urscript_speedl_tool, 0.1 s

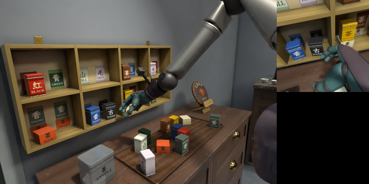R -70 244 680, -65 73 -22, -31 1 95, 65, tips 15 7 124, 24 86 126, 6 87 125, -10 41 66, -21 40 59. Base. Camera 1241, -1 22 97, 100 4 0

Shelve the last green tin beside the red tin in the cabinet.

speedl(in_tool([-0.211, 0.031, -0.100, 0.53, 0.09, -0.54]), a=5)
rq_move(83)
set_thumb([0.000, 0.000, 0.000])
set_index([0.000, 0.000, 0.000])
set_middle([0.000, 0.000, 0.000])
set_ring([0.000, 0.000, 0.000])
set_little([0.000, 0.000, 0.000])
set_base([0.000, 0.000, 0.00])
